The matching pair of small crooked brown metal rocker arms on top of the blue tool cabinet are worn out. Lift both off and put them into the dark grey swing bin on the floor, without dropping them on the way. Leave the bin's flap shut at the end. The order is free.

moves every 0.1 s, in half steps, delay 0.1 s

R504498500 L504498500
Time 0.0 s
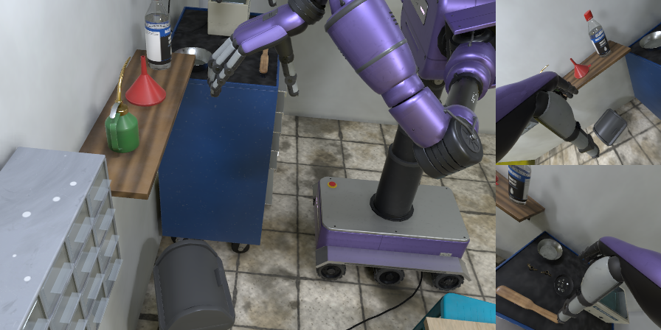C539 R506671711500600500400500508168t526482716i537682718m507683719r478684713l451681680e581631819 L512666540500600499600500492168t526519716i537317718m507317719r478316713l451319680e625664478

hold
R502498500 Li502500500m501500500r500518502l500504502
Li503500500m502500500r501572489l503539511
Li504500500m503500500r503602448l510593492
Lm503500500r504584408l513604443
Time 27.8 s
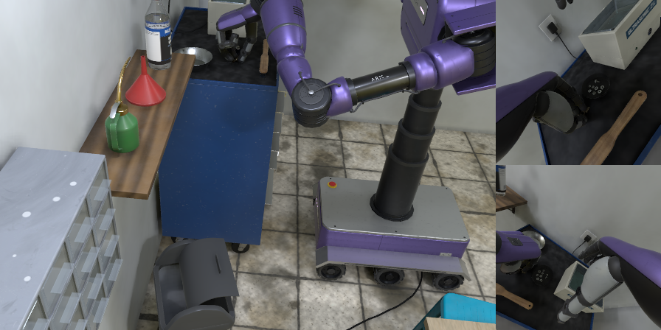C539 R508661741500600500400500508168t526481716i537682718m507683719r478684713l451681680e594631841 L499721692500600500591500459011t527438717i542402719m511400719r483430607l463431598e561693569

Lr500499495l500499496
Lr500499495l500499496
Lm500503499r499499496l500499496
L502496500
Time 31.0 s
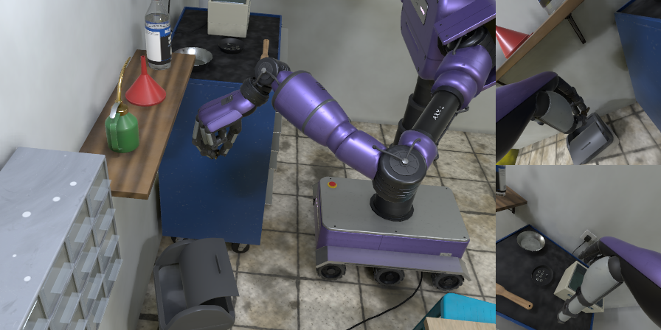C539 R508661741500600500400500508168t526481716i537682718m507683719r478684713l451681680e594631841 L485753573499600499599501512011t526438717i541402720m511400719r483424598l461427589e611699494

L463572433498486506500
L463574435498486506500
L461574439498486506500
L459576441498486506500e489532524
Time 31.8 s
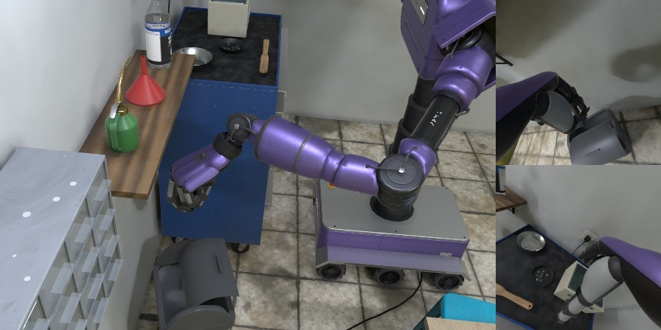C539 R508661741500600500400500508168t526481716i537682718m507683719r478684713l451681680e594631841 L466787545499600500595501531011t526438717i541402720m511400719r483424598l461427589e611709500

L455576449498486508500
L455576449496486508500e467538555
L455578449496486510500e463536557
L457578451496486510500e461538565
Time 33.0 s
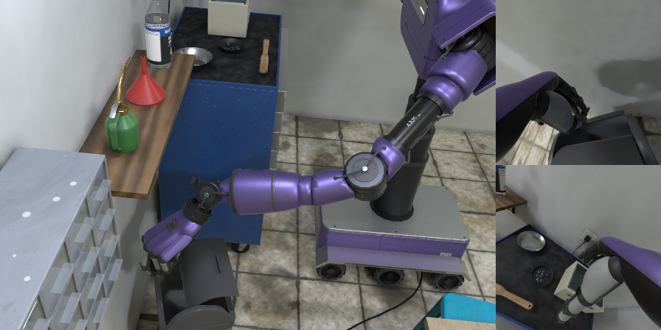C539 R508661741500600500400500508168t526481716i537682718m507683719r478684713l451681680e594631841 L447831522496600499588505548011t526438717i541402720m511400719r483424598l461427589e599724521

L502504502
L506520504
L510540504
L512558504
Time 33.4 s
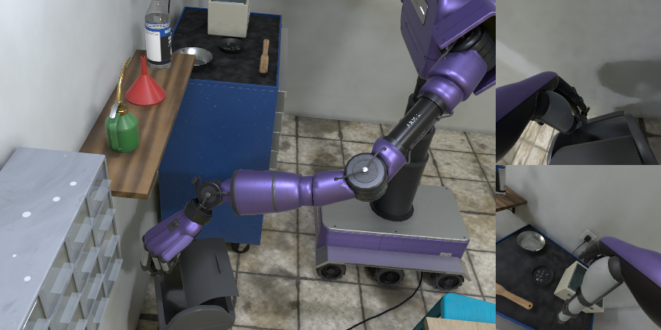C539 R509661741500600500400500508168t526481716i537682718m507683719r478684713l451681680e594631841 L447835523496600498588505548011t526438717i541402720m511400719r483424598l461427589e599726523

L512566504
L516564504
L516558506
L516548504t501491498e475516555
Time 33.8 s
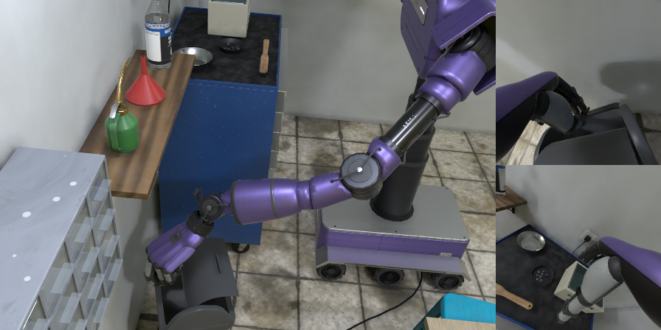C539 R508661741500600500400500508168t526481716i537682718m507683719r478684713l451681680e594631841 L449850523496600499588504548011t526438717i541402720m511400719r483424598l461427589e598731530

L514538504
L510526502
L510516504
L508506504
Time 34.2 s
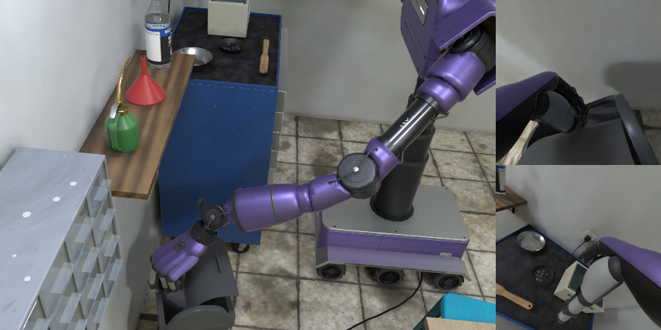C539 R508661741500600500400500508168t526481716i537682718m507683719r478684713l451681680e594631841 L451858524495600499588505548011t526438717i541402720m511400719r483424598l461427589e598733533

hold
hold
hold
L504498500t500495499i499504499m500502499
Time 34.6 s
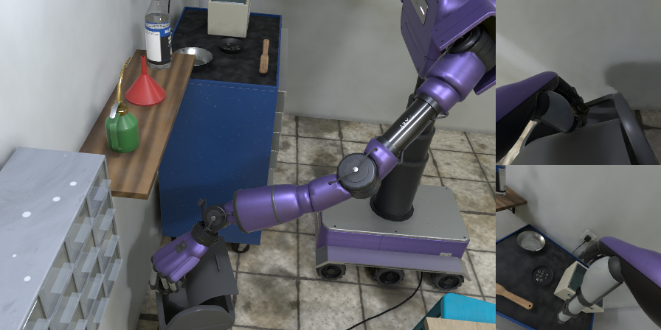C539 R508661741500600500400500508168t526481716i537682718m507683719r478684713l451681680e594631841 L452859524495600498588505548011t527438717i541402720m511400719r483424598l461427589e598733533

L504496500t499500500i500501500m500501500
L504492500t500501500i500499500m500498500
L502486500t500503500i500497500m500497500
L500472500t500504500i500496500m500496500
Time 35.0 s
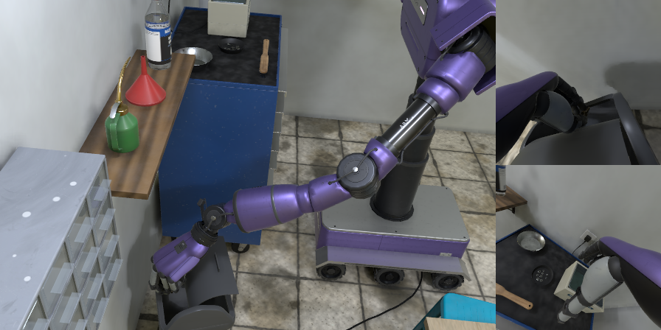C539 R508661741500600500400500508168t526481716i537682718m507683719r478684713l451681680e594631841 L452858524495600498587505548014t526440718i542400720m511399719r483424598l461427589e598733533

L496456500t500508500i500490500m500492500r500501503l500501503
L492436498502500500500t500508500i500489500m500490500r500500506l500500505
L490420498t500505500r500502508l501502507
L496404500r500506508l502504510e484464482
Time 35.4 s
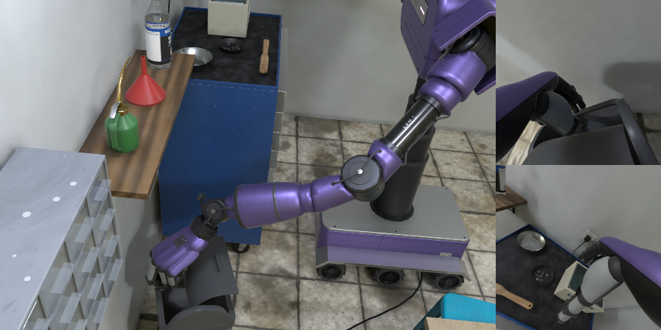C539 R508661741500600500400500508168t526481716i537682718m507683719r478684713l451681680e594631841 L450847523493600497587507549033t526448718i541389720m511389719r483425603l461427593e601730526

L510400504504502494500r500505507l502504506
L540410507504502492500r500502508l502502505
L570436514506502490500l501500503
L588476518506502488500
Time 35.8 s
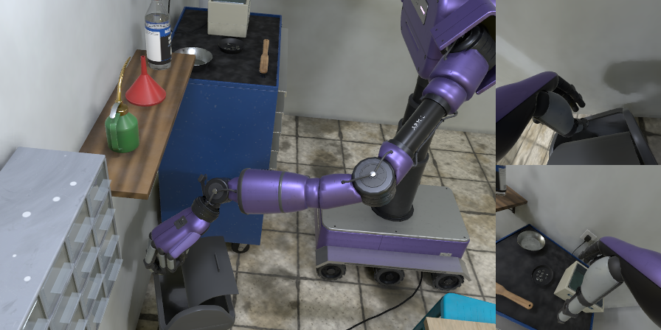C539 R508661741500600500400500508168t526481716i537682718m507683719r478684713l451681680e594631841 L455827525494600497587507549035t526449718i541387720m512387719r483430613l463432602e610723511

L592508518
L578534516r500500501l500500501e518508492
L562546513504502490500e504512504
L550536509e498512508
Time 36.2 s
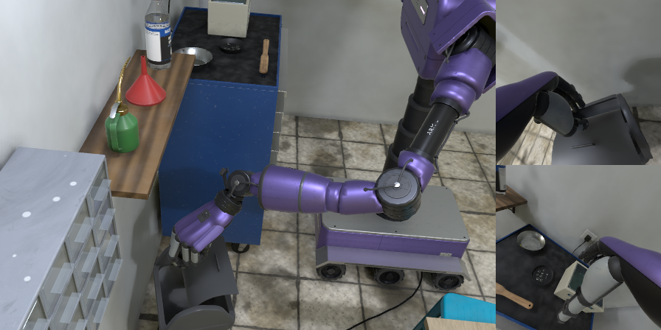C539 R509661741500600500400500508168t526481716i537682718m507683719r478684713l451681680e594631841 L473829529496600498587504548035t526449718i541387720m512387719r483430615l462432604e620724503

L546518511
L544504509l501500500
L544504509502500496500
L544506509
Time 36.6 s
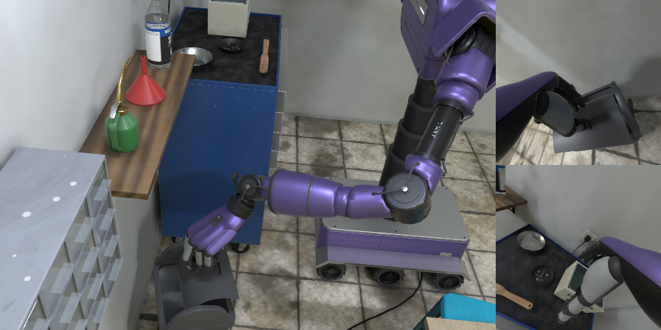C539 R509661741500600500400500508168t526481716i537682718m507683719r478684713l451681680e594631841 L483833531498600499588502548035t526448718i541387720m512387719r483430616l463432604e626724499

L544510509t500501500
L540512507
L534518507
L522524504
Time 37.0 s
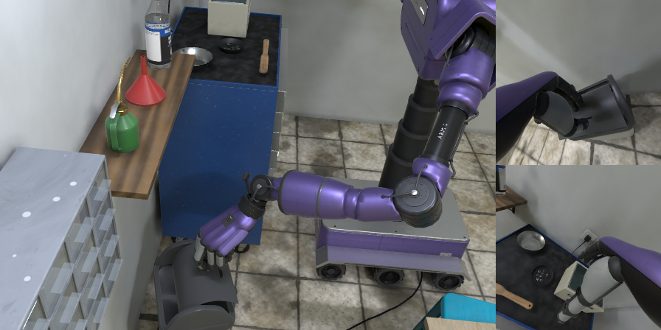C539 R509661741500600500400500508168t526481716i537682718m507683719r478684713l451681680e594631841 L492836533498600499588502548036t526449718i541387720m512387719r483430616l463432604e631724497

L508526502
L502522500i500500499
L502516500
L500510498
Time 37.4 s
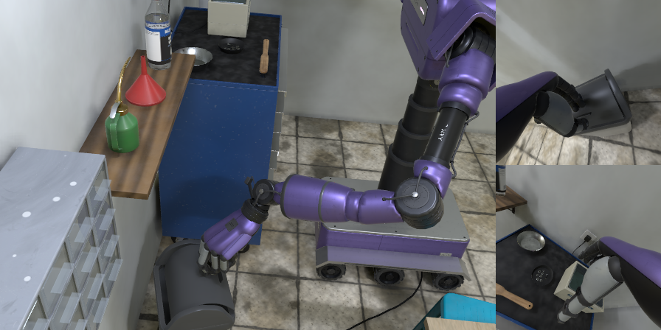C539 R508661741500600500400500508168t526481716i537682718m507683719r478684713l451681680e594631841 L494841534500600500588500548035t526449718i541388719m512387719r483430616l463432604e631726498

L500506500e480508518
L502504500
L502502498i500499501
L502502500
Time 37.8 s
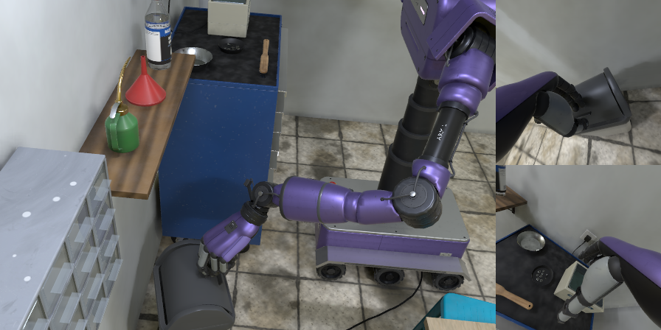C539 R508661741500600500400500508168t526481716i537682718m507683719r478684713l451681680e594631841 L494843534500600500588500548035t526449718i541388719m512387719r483430616l463432604e630726499

Li500499501
L502500500
hold
Li500498500
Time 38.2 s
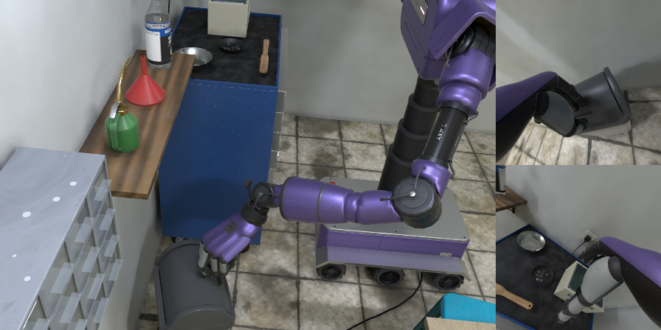C539 R508661741500600500400500508168t526481716i537682718m507683719r478684713l451681680e594631841 L494844534500600500588500548035t526449718i541388720m512387719r483430616l463432604e630726499

hold
hold
Li501499500
L500500498
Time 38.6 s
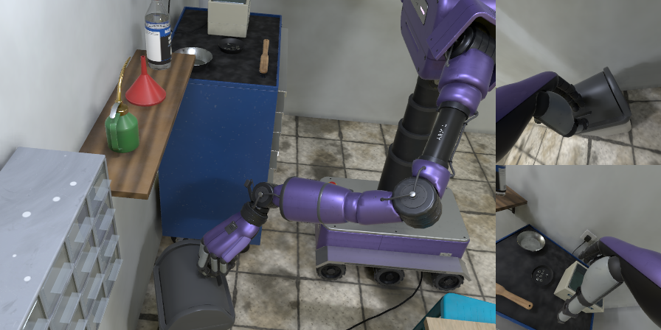C539 R508661741500600500400500508168t526481716i537682718m507683719r478684713l451681680e594631841 L494844534500600500588500548036t526449718i541387719m512387719r483430616l463432604e630726499

hold
L502496500
L502478502
L502458500
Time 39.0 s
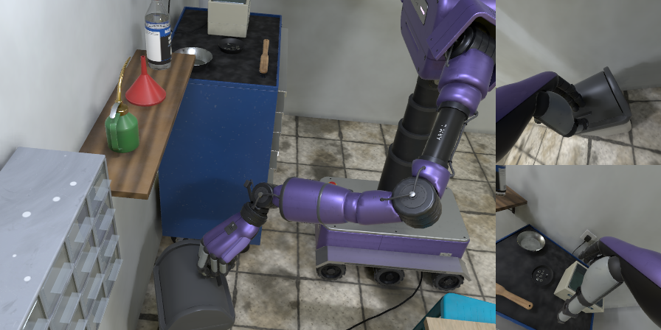C539 R508661741500600500400500508168t526481716i537682718m507683719r478684713l451681680e594631841 L494843534500600500588500548036t526449718i542387719m512387719r483430616l463432604e631726498

L504432500i499501500
L510416502
L520410506
L532412509e496464478
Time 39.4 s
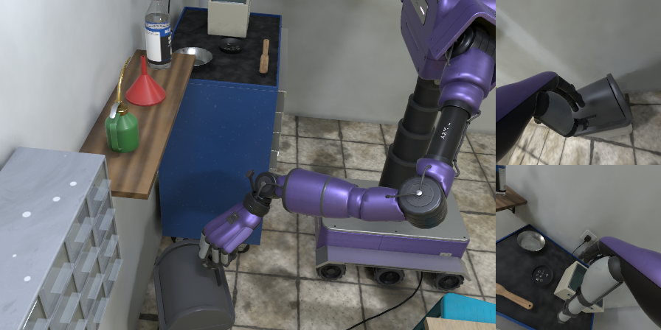C539 R508661741500600500400500508168t526481716i537682718m507683719r478684713l451681680e594631841 L495828534498600499588502548035t526449718i541387719m512387719r483430616l463432604e633719492

L548418513e501462476
L558422515e508464478
L564428517
L564430519
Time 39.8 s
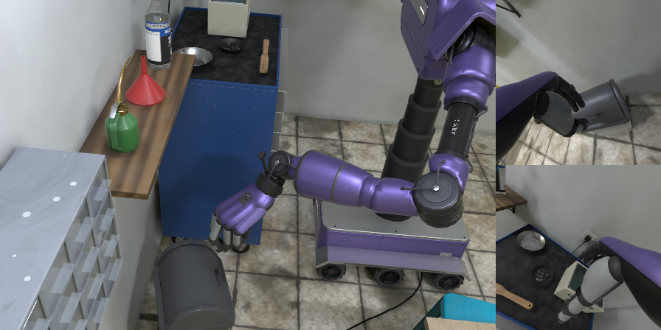C539 R508661741500600500400500508168t526481716i537682718m507683719r478684713l451681680e594631841 L506809538496600499587504548035t526449718i541388719m512387719r483430616l463432604e640707483

L564434519
L560436515
L550448511
L536462509
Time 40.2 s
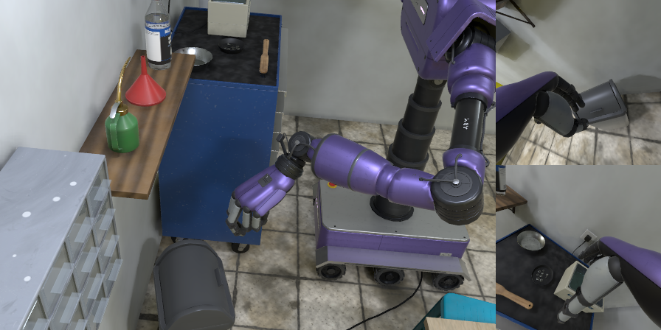C539 R508661741500600500400500508168t526481716i537682718m507683719r478684713l451681680e594631841 L519794542496600499587504548035t526449718i541388719m512387719r483430616l463432604e645697477

L520482506
hold
hold
hold
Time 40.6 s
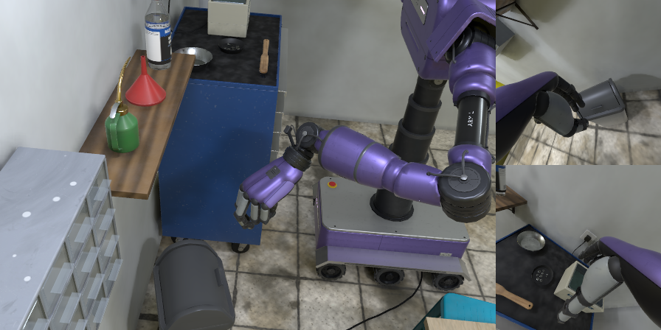C539 R508661741500600500400500508168t526481716i537682718m507683719r478684713l451681680e594631841 L522791543499600500588501548035t526449718i541388719m512387719r483430616l463432604e645696477

hold
hold
hold
hold
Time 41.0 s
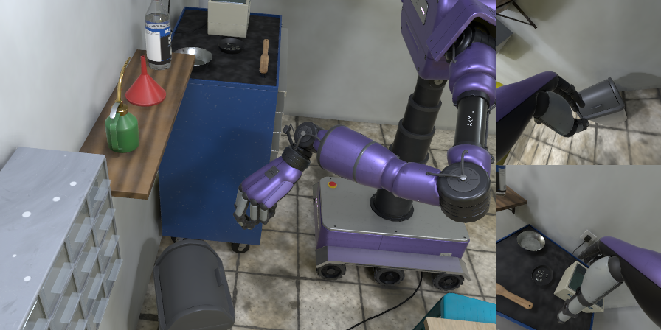C539 R508661741500600500400500508168t526481716i537682718m507683719r478684713l451681680e594631841 L522791543500600500588500548035t526449718i541388719m512387719r483430616l463432604e645696477

hold
hold
L502498498
hold
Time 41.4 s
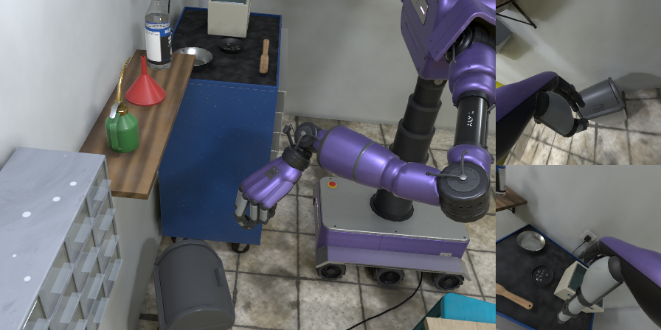C539 R508661741500600500400500508168t526481716i537682718m507683719r478684713l451681680e594631841 L522791543500600500588500548035t526449718i541388719m512387719r483430616l463432604e645696477

hold
hold
hold
hold
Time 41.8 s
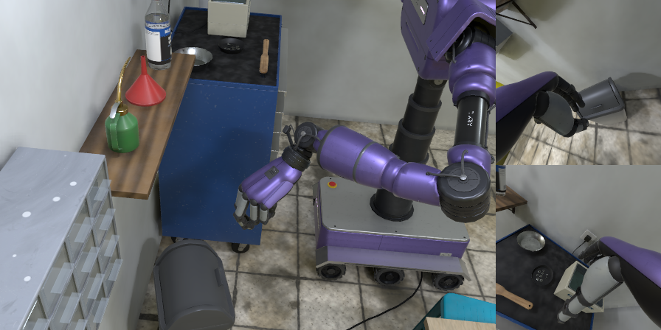C539 R508661741500600500400500508168t526481716i537682718m507683719r478684713l451681680e594631841 L522791543500600500588500548035t526449718i541388719m512387719r483430616l463432604e645696477

hold
hold
hold
hold
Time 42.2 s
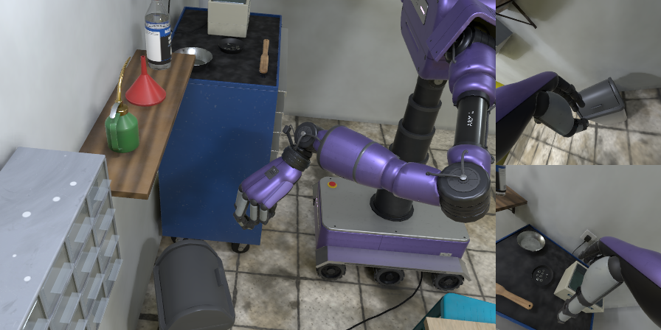C539 R508661741500600500400500508168t526481716i537682718m507683719r478684713l451681680e594631841 L522791543500600500588500548035t526449718i541388719m512387719r483430616l463432604e645696477

done
